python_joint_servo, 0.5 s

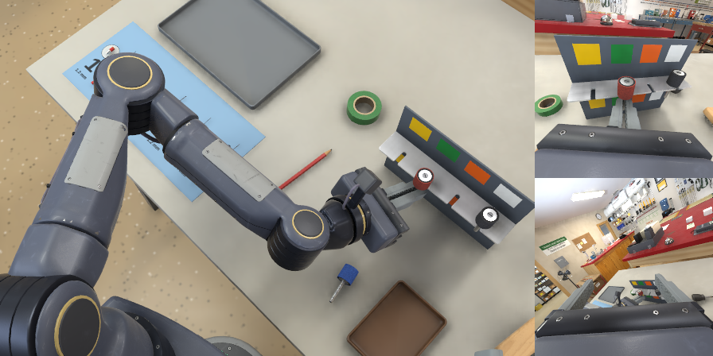R joints 35 -32 -2 143 81 65 81, 331 -195 1169, 81 59 -7, 51 -75 -42, 110. L joints 34 88 59 120 6 -69 89, 541 7 862, 87 -30 -38, -32 -95 0, 5. Torso joints 494. Camera 174 -66 1623, 28 31 -91, 67 -74 -4
right.servo_j([0.604, -0.552, -0.030, 2.495, 1.418, 1.139, 1.420])
right.gripper.move(0.110)
left.servo_j([0.595, 1.542, 1.026, 2.090, 0.101, -1.203, 1.560])
left.gripper.move(0.005)
torso.move(0.494)

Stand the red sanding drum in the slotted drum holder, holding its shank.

left.servo_j([0.588, 1.541, 1.029, 2.039, 0.108, -1.160, 1.554])
left.gripper.move(0.000)
